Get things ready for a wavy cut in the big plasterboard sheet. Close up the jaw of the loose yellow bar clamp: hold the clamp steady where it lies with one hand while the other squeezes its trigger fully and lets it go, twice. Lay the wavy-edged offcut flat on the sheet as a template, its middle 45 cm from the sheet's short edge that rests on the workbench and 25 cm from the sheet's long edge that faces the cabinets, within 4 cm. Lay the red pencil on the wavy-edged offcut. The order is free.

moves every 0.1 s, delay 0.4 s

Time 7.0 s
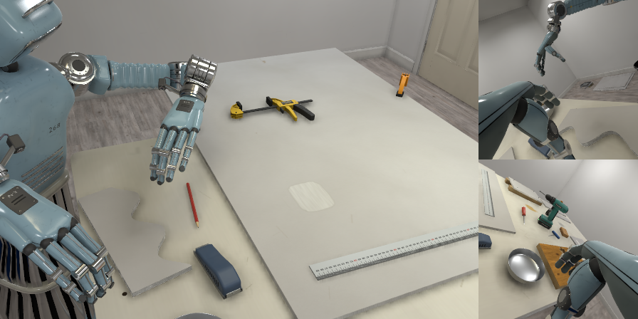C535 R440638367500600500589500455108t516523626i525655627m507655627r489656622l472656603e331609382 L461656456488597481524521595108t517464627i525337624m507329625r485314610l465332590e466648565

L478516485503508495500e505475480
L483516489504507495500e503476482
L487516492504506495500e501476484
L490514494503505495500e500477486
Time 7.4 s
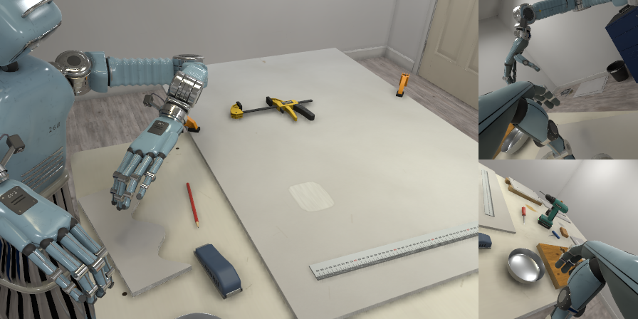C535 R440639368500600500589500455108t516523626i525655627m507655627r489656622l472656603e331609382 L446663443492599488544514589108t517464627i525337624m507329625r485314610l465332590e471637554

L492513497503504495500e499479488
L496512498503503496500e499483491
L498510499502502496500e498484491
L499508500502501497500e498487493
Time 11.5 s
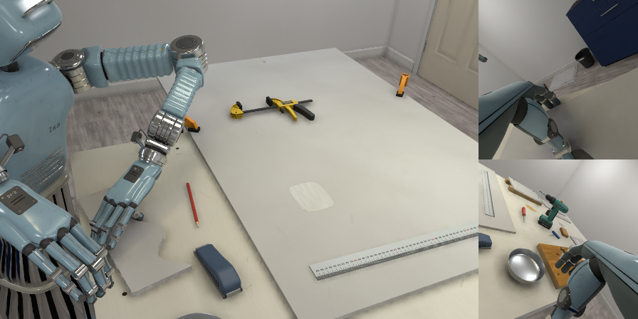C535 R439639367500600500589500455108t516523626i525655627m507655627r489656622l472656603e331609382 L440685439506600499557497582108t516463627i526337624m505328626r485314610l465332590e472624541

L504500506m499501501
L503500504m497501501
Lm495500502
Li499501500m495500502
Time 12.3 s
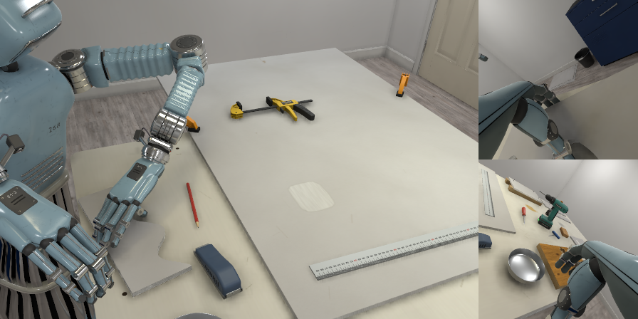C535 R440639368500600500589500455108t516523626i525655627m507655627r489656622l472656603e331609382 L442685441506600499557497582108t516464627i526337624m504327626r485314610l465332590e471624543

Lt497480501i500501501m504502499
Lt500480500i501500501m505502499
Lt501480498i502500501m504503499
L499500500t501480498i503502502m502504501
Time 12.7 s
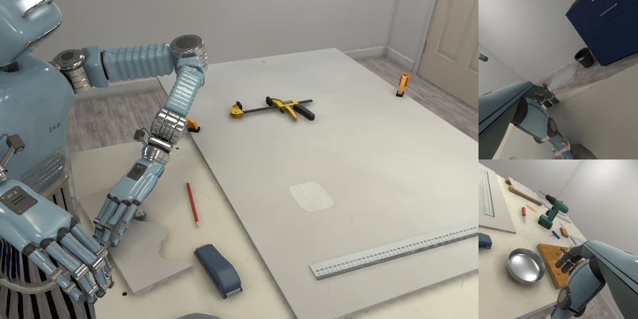C535 R440639368500600500589500455108t516523626i525655627m507655627r489656622l472656603e331609382 L442685441506600499557497582105t514453628i524338624m505326625r485314610l465332590e471624543

Lt501480498i502507504m499506503
Lt502481497i500511506m495510506
Lt503481496m492510505
R500500500 Lt504481497i497512506m493511506
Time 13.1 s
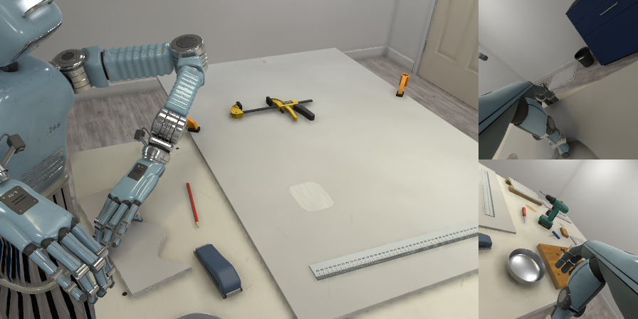C535 R440639368500600500589500455108t516523626i525655627m507655627r489656622l472656603e331609382 L442685442507600500557496582093t513438628i526332622m510325622r485314610l465332590e471624543

hold
hold
L499499500
L499494500
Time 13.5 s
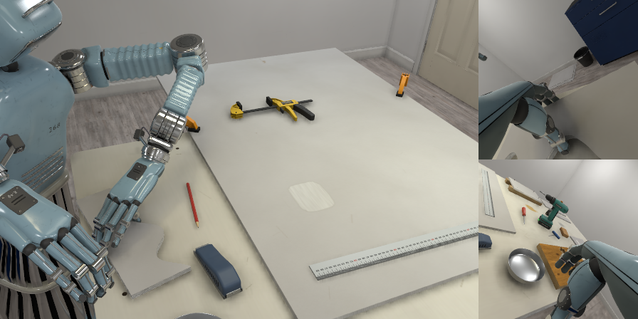C535 R440639368500600500589500455108t516523626i525655627m507655627r489656622l472656603e331609382 L442684442507600500557496582091t513435629i525332622m504324623r485314610l465332590e471624543

L501485501
L504477502
L509472505500498500500i502507503m506507503
L516471509500496500500t501482496i503508504m507509503e496486515
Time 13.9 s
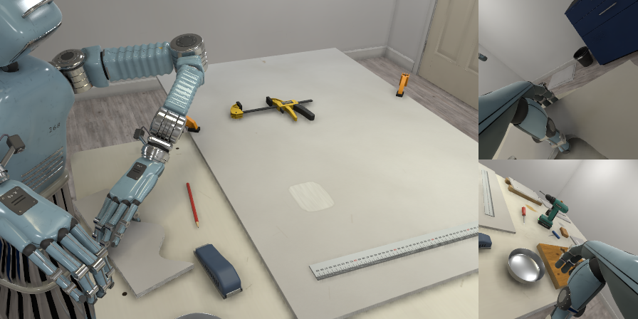C535 R440639367500600500589500455108t516523626i525655627m507655627r489656622l472656603e331609382 L442684442507600501557496582091t514435629i525332622m503324624r485314610l465332590e471623543

L526474514499492500500t500482496i503511506m507511505e494486523
R499499501 L534479519499489500500m505513506e493490527
L540485522500485500500t500484496i497511506m501512506e492493529
L545492524500482500500i494511506m496512506e490493532
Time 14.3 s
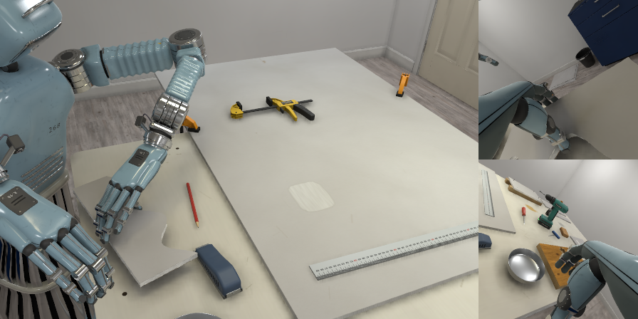C535 R440639367500600500589500455108t516523626i525655627m507655627r489656622l472656603e331609382 L447672445507600501553496584091t514433628i528330621m509322622r485314610l465332590e470619547

L548496526500480500500e489494529
L549499527500479500500e488494528
R500500500 L550501528500478500500
L550500527500477500500
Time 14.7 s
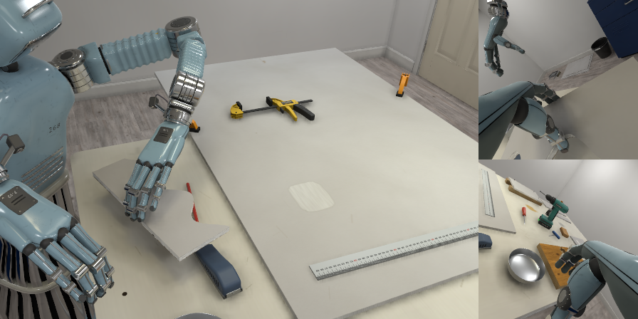C535 R440639368500600500589500455108t516523626i525655627m507655627r489656622l472656603e331608382 L463667453506600501535496594090t512433628i528330621m510323623r485314610l465332590e466615560

L550499527500477500500
L550499527500478499500
L550500527500478499500
L550500527500478499500e494494507
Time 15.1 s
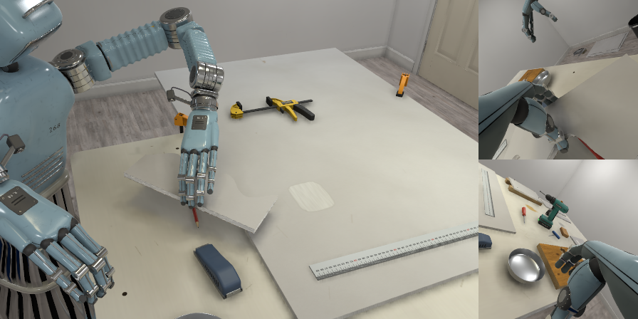C535 R440639368500600500589500455108t516523626i525655627m507655627r489656622l472656603e331609382 L485667466504600504502496600091t512433628i525330621m507323623r485314610l465332590e461613571

L550500527500478499500
L549499527500478499500
L550499527500477499500
L550500527500478499500
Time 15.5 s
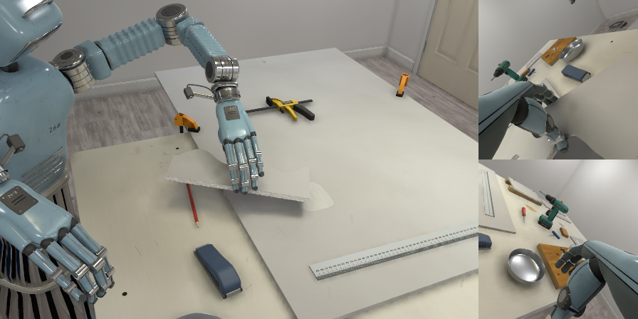C535 R440638368500600500589500455108t516523626i525655627m507655627r489656622l472656603e331609382 L507668478503600505468496595091t512433628i525330621m507323623r485314610l465332590e458612576

L547501524500480499500
L543505522501482499500e506500489
L534510518501488499500e506501489
L525515513500494498500
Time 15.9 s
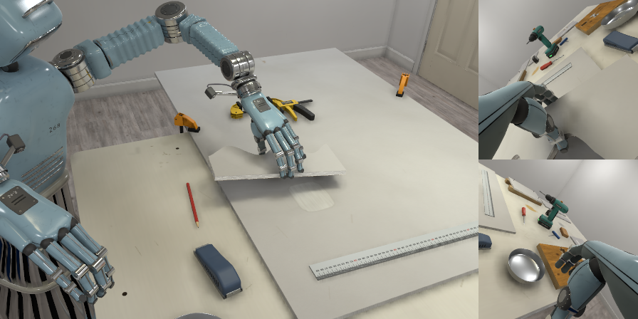C535 R440639368500600500589500455108t516523626i525655627m507655627r489656622l472656603e331609382 L531668492500600505436496576091t512433628i525330621m507323623r485314610l465332590e459612575

L518519509500497499500
L513518506500499499500
L507516504
L503512501
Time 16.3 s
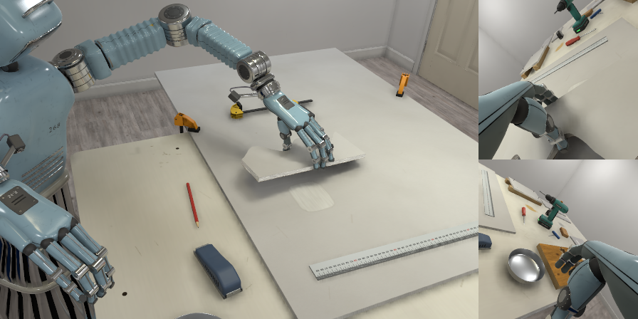C535 R440639368500600500589500455108t516523626i525655627m507655627r489656622l472656603e331609382 L544673499500600506424496565091t512433628i525330621m507323623r485314610l465332590e461614571

L501508500
L500505500
hold
hold
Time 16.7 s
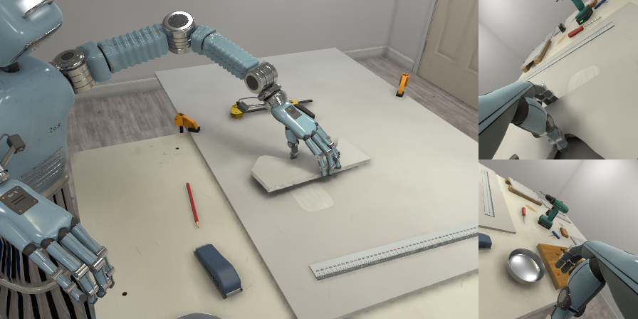C535 R440638368500600500589500455108t516523626i525655627m507655627r489656622l472656603e331609382 L548680501500600506424496565091t512433628i525330621m507323623r485314610l465332590e463618570

Lt506508500i501500499m500497499
Lt505519500m500495498
Lt506518500i502499498m500494497
L499501501t506514500m500497499
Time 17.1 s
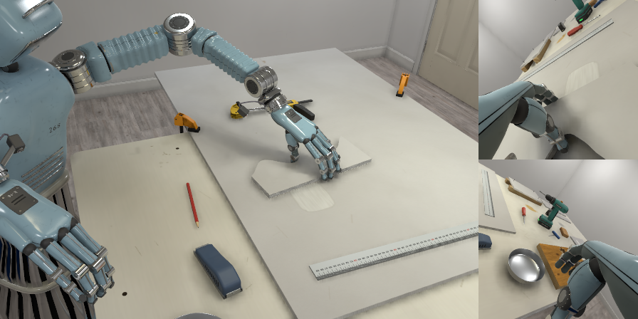C535 R440638368500600500589500455108t516523626i525655627m507655627r489656622l472656603e331609382 L548682501500600506424496565090t512433628i525330621m507323623r485314610l465332590e463618570

Lt504512500i500499500m500501501
Lt499510500i499500501m500503502
Lt495509500
Lt491510499
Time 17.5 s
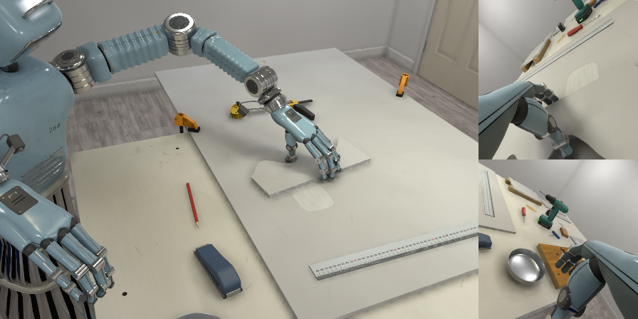C535 R440639368500600500589500455108t516523626i525655627m507655627r489656622l472656603e331609382 L548682501500600506424496565108t520453628i527329619m507318621r485314610l465332590e463618570

Lt492511498
Lt495508498
Lt498500499
Lt499495500
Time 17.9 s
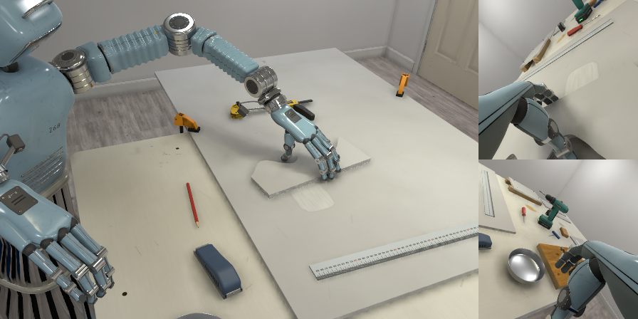C535 R440639368500600500589500455108t516523626i525655627m507655627r489656622l472656603e331609382 L548682501500600506424496565108t516463628i526329620m507320623r485314610l465332590e463619570

L500498500t500494501
L500491500
L501482500t500498500
L500476500
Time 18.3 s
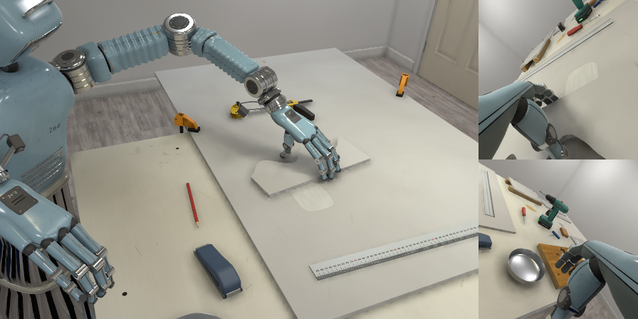C535 R440639368500600500589500455108t516523626i525655627m507655627r489656622l472656603e331609382 L548682501500600506424496565108t511468626i526329620m507320623r485314610l465332590e463619570

L500476500t500500499m499499499
L500485500
L500495500t500501500m499499500
hold
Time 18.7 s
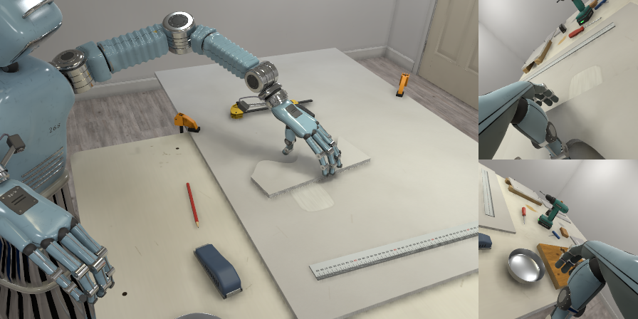C535 R440639368500600500589500455108t516523626i525655627m507655627r489656622l472656603e331609382 L548675501500600506424496565108t511464627i526329620m507320623r485314610l465332590e463617570

hold
Lt507493502i499509505m501508504r501507505l502503504
Lt509493501i500512506m501512506r503511508l504502503
Li502512506m501512506r503511508l502504505
Li505512506m502513506r502511508l497503504
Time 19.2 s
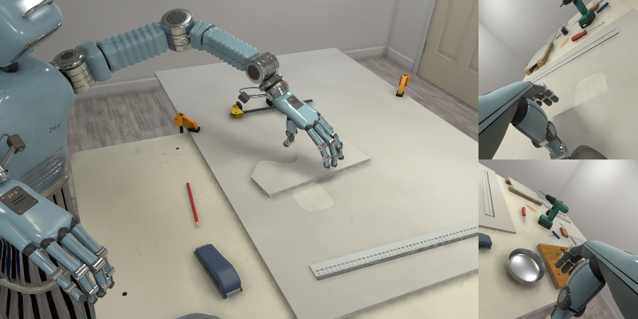C535 R440639368500600500589500455108t516523626i525655627m507655627r489656622l472656603e331609382 L548672501500600506424496565108t511465627i526329620m506319622r485314610l465332590e462616570

Li505513505m503513505r499512507l496509510
Li504513504m500513504r496512507l496509509
Lt501500500i502513504m498513504r495512506l496510509
Li500513503m498513503r497512506l497510508
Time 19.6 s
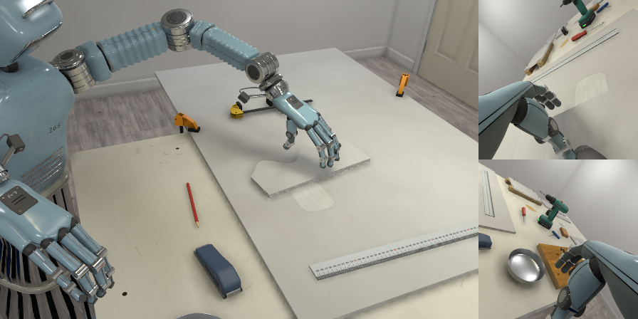C535 R440639368500600500589500455108t516523626i525655627m507655627r489656622l472656603e331609382 L548672501500600506424496565101t520458628i529345629m508336630r488329620l465336596e462616570

Lt501498500i499512503m499513503r499513505l497511508
Lt501493501i498512502m500513502r501513504l498511507
Lt500494501i498512501m500513501r501513504l500511506
Lt500496500i498512501m500513501r501513503l502510506
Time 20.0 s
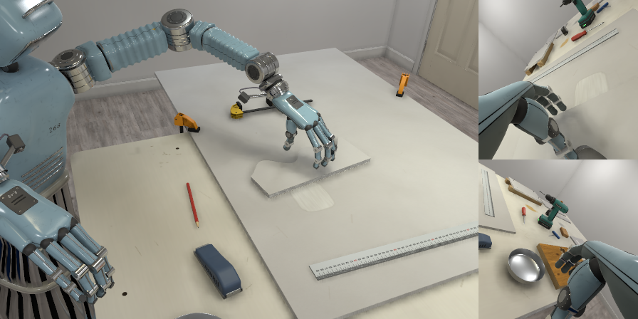C535 R440639368500600500589500455108t516523626i525655627m507655627r489656622l472656603e331609382 L548672501500600506424496565084t521456630i532360633m507351635r483343627l462351609e462616570

L498499500500499500500t500500499i498512500m500513500r501513503l503510505
L489499496500495502500t500504499i498512500m500513500r501513502l504510504
L479499490500490503500t500505498i498512499m500513499r501513501l504511504e495485501
L466499484500485504500t500505498i498512499m499512499r501513501l503509503e494479499
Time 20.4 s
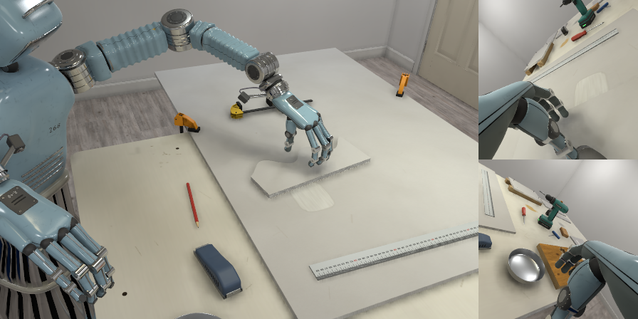C535 R440639368500600500589500455108t516523626i525655627m507655627r489656622l472656603e331609382 L548672501500600506424496565063t521451630i529376635m507367637r484359633l462368619e462616570

L457498480500480506500i498512498m499512498r501513500
L452498478500477507500i498511498m500512498r501513500l501503501
L451498477501476507500i498508498m500512497r501512499
L451498477501477507500i499506498m500512497r501512499l500499500
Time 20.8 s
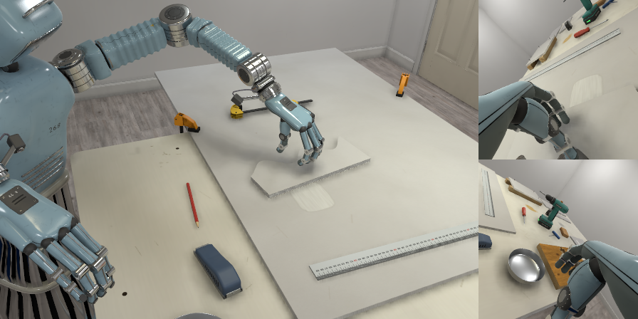C535 R440638368500600500589500455108t516523626i525655627m507655627r489656622l472656603e331609382 L537672495494600506414492550051t521457628i527393634m506386636r486378635l467381624e461610570

L450498477501477507500i499504497m500511496r501512498l499498499e505485469
L450499477501476507500m500511496r501512498l499497499e505484463
L450499478501477508500i500503497m500511495r501512497l498496499e504486459
L452501479501480507500i500503497m499510495r501512497l499496499e503489460
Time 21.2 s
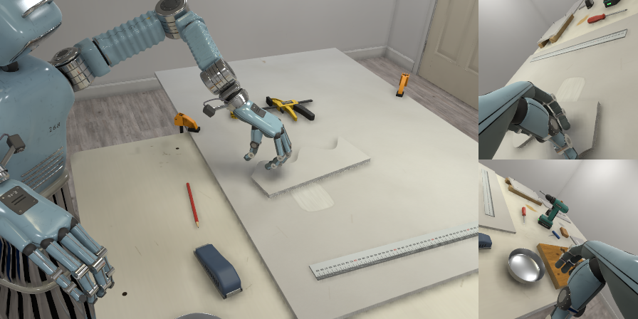C535 R440639368500600500589500455108t516523626i525655627m507655627r489656622l472656603e331608382 L515671485484599501403484517039t521457628i525404631m506401632r487394634l467382625e461604564

L456505481501483506500m499510494r501511496l499496499e502493462
L462509483500489505500i499503497m500510494r501511496l500499500e501496469
L469512486500495503500i499503497m500509494r501511495
L478511490m501509494r501510495l500501500
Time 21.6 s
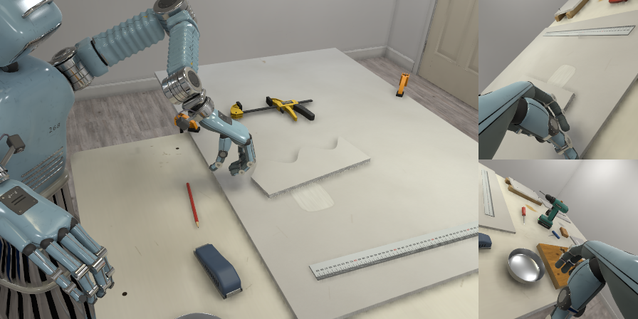C535 R440639367500600500589500455108t516523626i525655627m507655627r489656622l472656603e331609382 L497670477477597496404476488031t521457628i524407628m506413627r488408631l466380624e463598548

L485510494i500502497m500507494r501510495l501502500
L492506497i500502497m500505495r500507495l501503501
L497502499500500501500m499503496r500504496l502505501
Lm499501496r500502496
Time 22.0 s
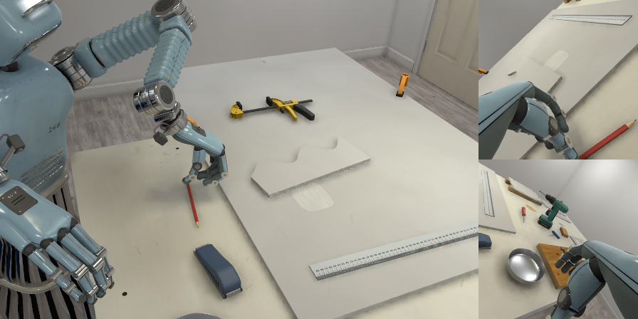C535 R440639367500600500589500455108t516523626i525655627m507655627r489656622l472656603e331608382 L483675470474596493406473478023t521457628i523411624m505425619r490422625l467380624e463597537

Lm500501496r500502496l500501500
Ll500501500
L500505500m500500497r500501497l501502500
L500511500501500500500r500501497l501502500
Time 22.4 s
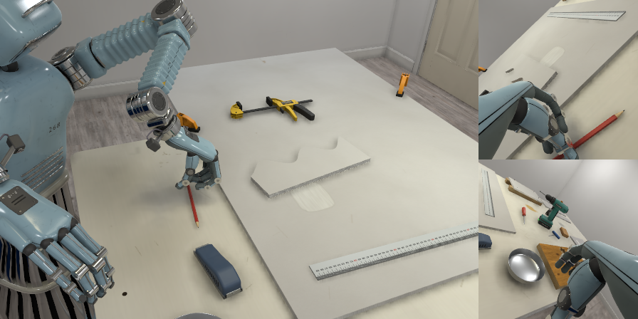C535 R440639368500600500589500455108t516523626i525655627m507655627r489656622l472656603e331608382 L481676469473596493406472478019t521457628i523413621m505430612r490429618l469385625e464597535

L500515500m500500497l501502500
L500516499m500500497r500501497l501503500
L499514499r500501497
L500510500m500500497l501503500
L500507501m500500497r500501497l501503500
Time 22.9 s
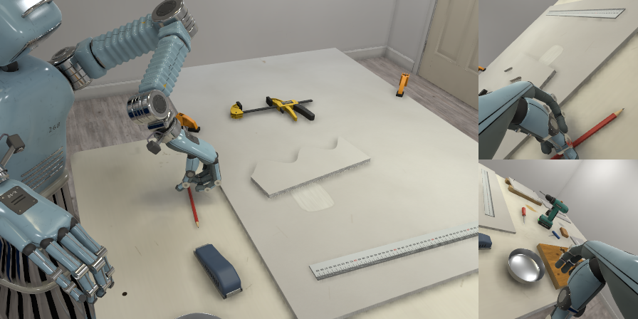C535 R440639368500600500589500455108t516523626i525655627m507655627r489656622l472656603e331608382 L481679469473596494406472478019t521457628i523413621m505431609r490431614l469387625e465599534

L499508501
Lm500500497r500501497l500501500
Lm500500497r500501497
Lm500500497
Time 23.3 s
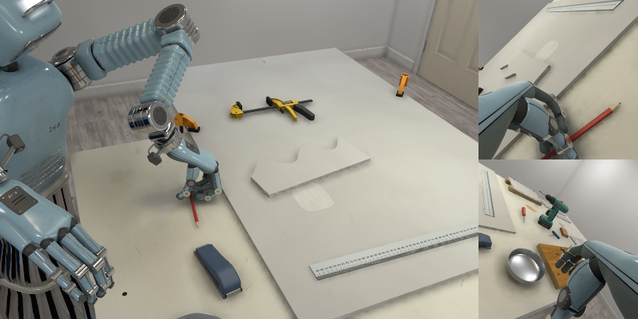C535 R439638368500600500589500455108t516523626i525655627m507655627r489656622l472656603e331608382 L481684469474596494406473478019t521457628i523413621m505431605r490432611l470391625e466602533

Lr500501497
hold
L497502500496500502500r500501497
L497498500495500502500
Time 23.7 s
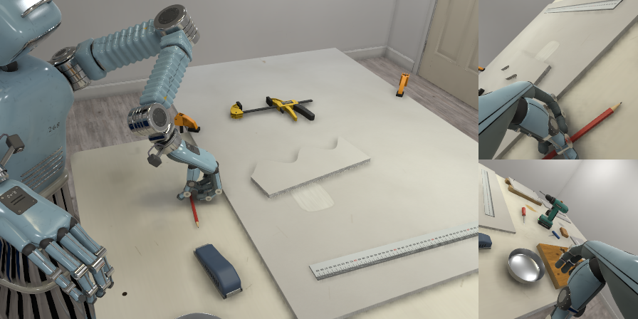C535 R439639368500600500589500455108t516523626i525655627m507655627r489656622l472656603e331608382 L482684469474597496406474478019t521457628i523413621m505431600r490433607l471392625e466602532

L497495500r500500498
L499493500r500500498
L500494500r500500498
Lr500500498
Lr500500497
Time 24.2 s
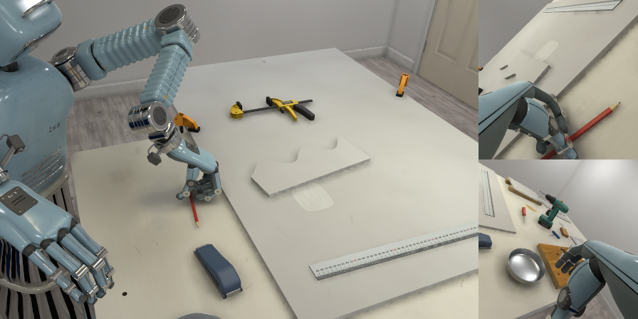C535 R440639368500600500589500455108t516523626i525655627m507655627r489656622l472656603e331609382 L481684469473596493406472479019t521457628i523413621m505431600r490434603l470391625e466602534

L499500501
Lr500500497
Lr500503496l501497499
Lr500503496l500497499
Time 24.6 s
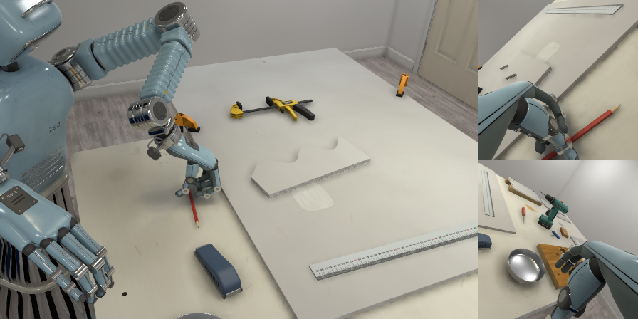C535 R440638368500600500589500455108t516523626i525655627m507655627r489656622l472656603e331608382 L481682469473596492407471479019t521457628i523413621m505431600r490435600l471392625e465601535

Lr500502496l502508500
Ll501508501
Lr500500497l501508500
Lr500500497l502507500
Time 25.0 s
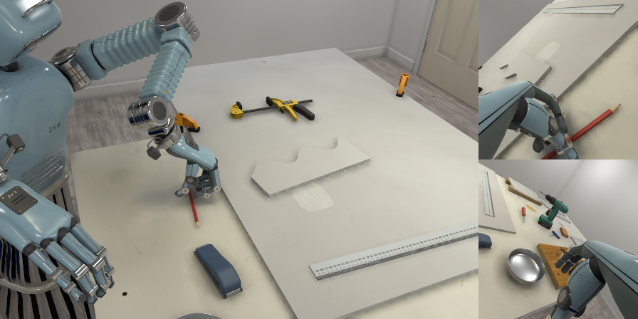C535 R440638368500600500589500455108t516523626i525655627m507655627r489656622l472656603e331608382 L481682469472596492407471479019t521457628i523413621m505431600r490437595l471390624e465601535

Lr500500498l502507500
Ll502507499
Ll502507499
Ll503507499
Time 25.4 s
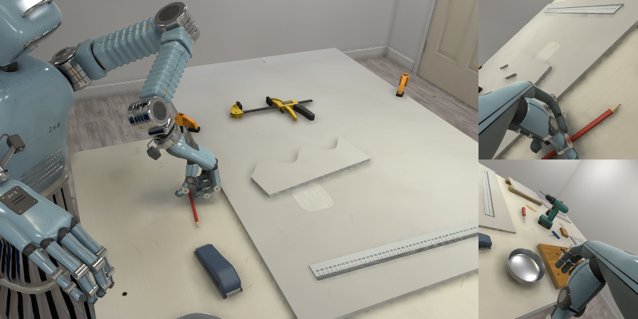C535 R440639368500600500589500455108t516523626i525655627m507655627r489656622l472656603e331608382 L481682469472596492407471479019t521457628i523413621m505431600r490437591l473401624e465601535

Ll503507499
Ll502507499
Ll502507498
Ll500497499
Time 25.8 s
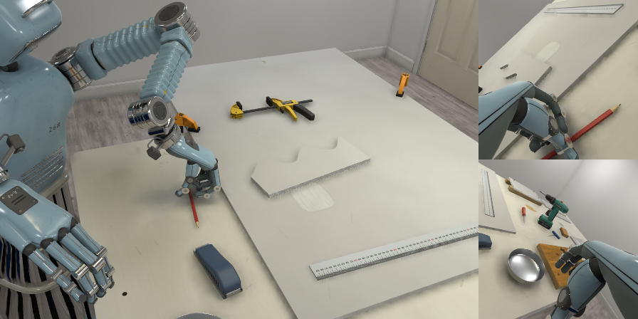C535 R440639368500600500589500455108t516523626i525655627m507655627r489656622l472656603e331608382 L481682469472596492407471479019t521457628i523413621m505431600r490437591l477410623e465601535

Ll500500499
Ll502507498
Ll502507498
Ll502507498
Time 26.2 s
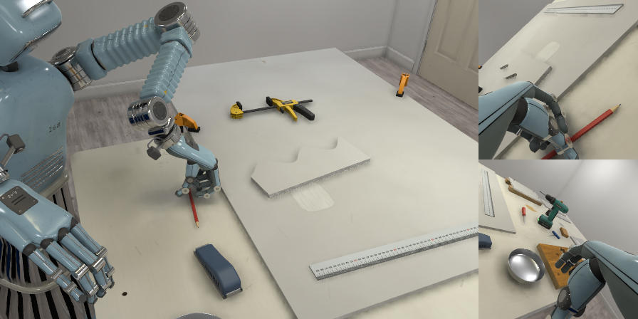C535 R440639368500600500589500455108t516523626i525655627m507655627r489656622l472656603e331608382 L481682469472596492407471479019t521457628i523413621m505431600r490437591l478416622e465601535

Ll502507498
Ll502506497
Ll503506497
Ll502505498
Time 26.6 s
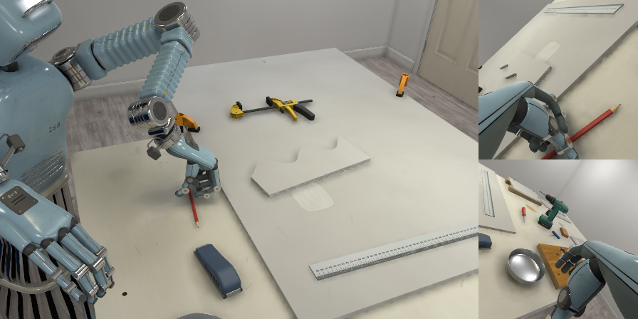C535 R440639368500600500589500455108t516523626i525655627m507655627r489656622l472656603e331608382 L481682469472596492407471479019t521457628i523413621m505431600r490437591l480421620e465601535

Ll502505497
hold
hold
L501502500501499500500l503502498
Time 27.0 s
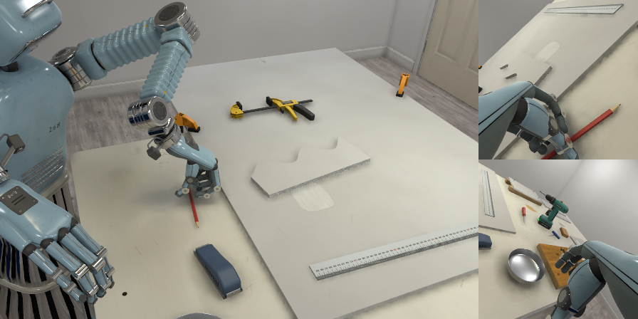C535 R440639368500600500589500455108t516523626i525655627m507655627r489656622l472656603e331608382 L481682469472596492407471479019t521457628i523413621m505431600r490438590l480428617e465601535

L502505500502499500500l503502498
L501507500l503502498
L500507500l503502498
L500506500
L500505500l503501498e499499496
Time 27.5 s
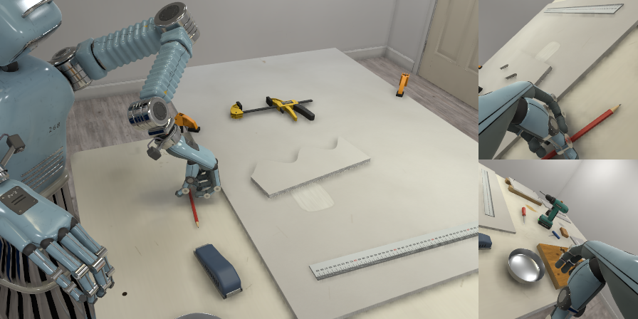C535 R440639368500600500589500455108t516523626i525655627m507655627r489656622l472656603e331608382 L481683469472596493407472478019t521457628i523413621m505431600r490438590l480433615e466602534

Ll503501498e499498498
Ll503501498
Ll503501498
Ll503501498
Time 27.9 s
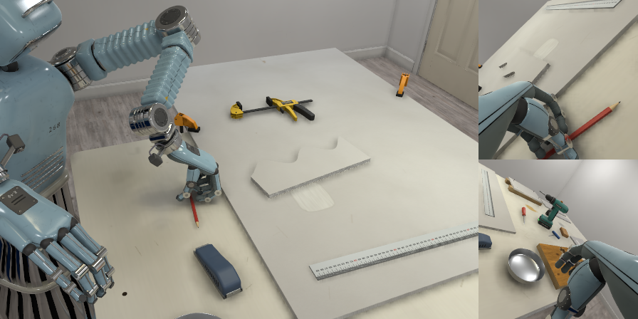C535 R440639368500600500589500455108t516523626i525655627m507655627r489656622l472656603e331609382 L481686469472596493407472477019t521457628i523413621m505431600r490438590l480434613e466602532

Lt499493500l503501498
Lt498490501l503501498
Lt496487501l503501498
Lt498487501l503501498
Lt499487500i500499501l502501498
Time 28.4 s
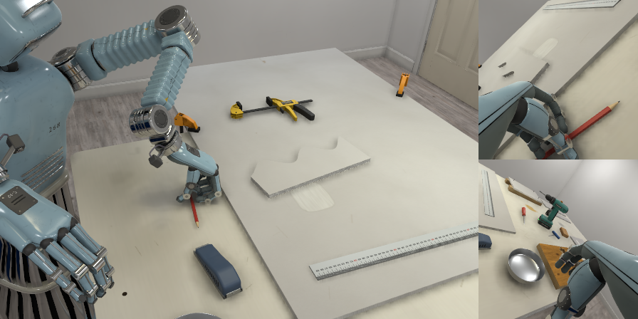C535 R440639367500600500589500455108t516523626i525655627m507655627r489656622l472656603e331608382 L481686469473596493407472477019t521457628i523413621m505431600r490437590l481436611e466602532

Lt501487500l502501498
Lt501487499l502501498
Lt501489498i500499500l502501498
L500501501t500493499l502501498
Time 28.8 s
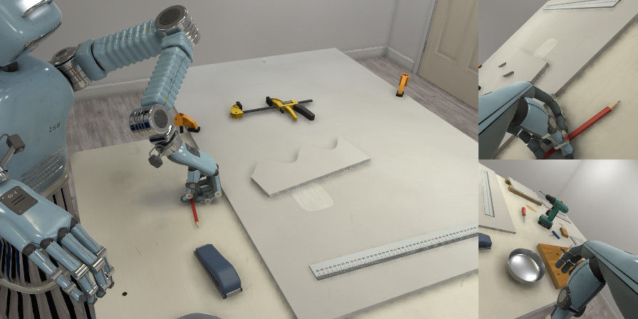C535 R440639368500600500589500455108t516523626i525655627m507655627r489656622l472656603e331608382 L481686469473596493407472477002t518440629i523413621m505431600r490437590l483438608e466602532

Li499502498l502501498
Li499504497l502501498
Li499506497l502501498
Ll502501498
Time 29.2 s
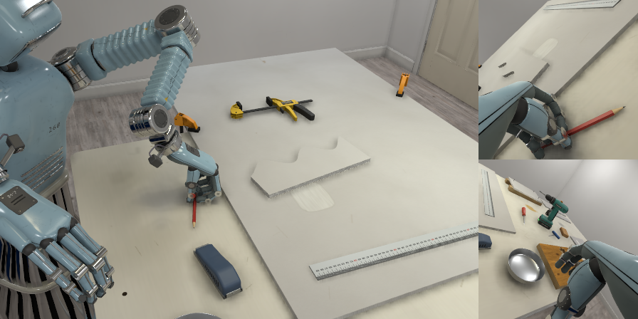C535 R440638368500600500589500455108t516523626i525655627m507655627r489656622l472656603e331608382 L481686469473596493407472478000t519430629i523411622m505431600r490437590l483439606e466602533

Ll502501498
Li500505499
L500498501t501495499l502501498
L500494501
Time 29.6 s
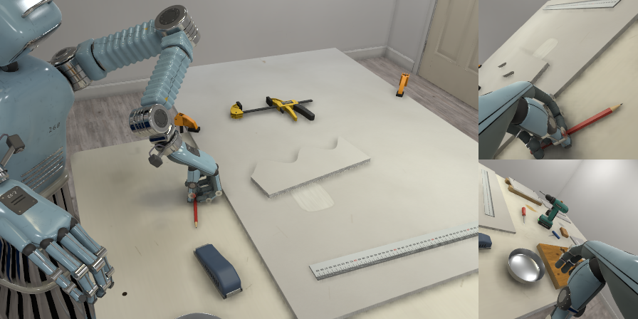C535 R440639367500600500589500455108t516523626i525655627m507655627r489656622l472656603e331608382 L481686469472596493407472478000t519430629i523411621m505431600r490437590l483440605e466602533

L503487501l502501498
L508480502i498505498
L514474505500502500500l502501498
L520473507500504500500
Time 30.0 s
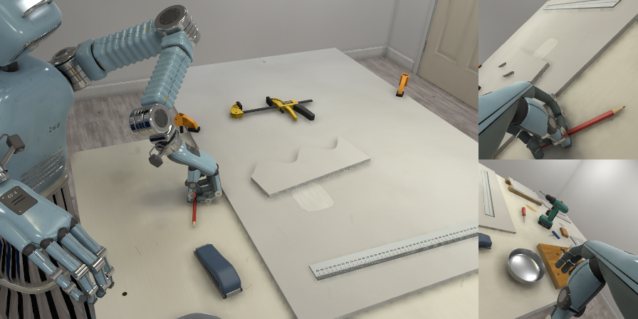C535 R440639367500600500589500455108t516523626i525655627m507655627r489656622l472656603e331608382 L481685469472596493407472477000t519430629i524412622m505431600r490437590l483440604e466602533

L528478509500509499500
L533485510500514499500
L537492511500519500500e499505529
L539496512500522500500e498506530
